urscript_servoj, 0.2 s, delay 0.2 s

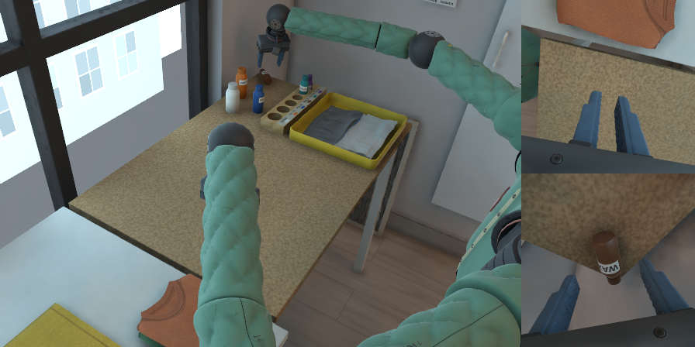R joints 91 44 -89 59 75 -82 59, 1035 -534 872, 23 -21 -95, 68 74 0, 66. L joints 105 69 -93 124 100 -95 -34, 617 344 952, 0 0 -100, 100 0 0, 16. Torso joints 503. Base. Camera 225 941 1661, 38 -69 -62, -85 -52 6
servoj([1.5914, 0.7620, -1.5526, 1.0320, 1.3009, -1.4323, 1.0275]) # right
rq_move(103) # right
servoj([1.8284, 1.1960, -1.6275, 2.1576, 1.7466, -1.6634, -0.5985]) # left
rq_move(217) # left
set_torso([0.503])
set_base([0.000, 0.000, 0.0000])

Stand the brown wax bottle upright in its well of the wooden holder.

servoj([1.5786, 0.7584, -1.5508, 1.0218, 1.2905, -1.4177, 1.0426]) # right
set_base([0.000, 0.000, 0.0003])
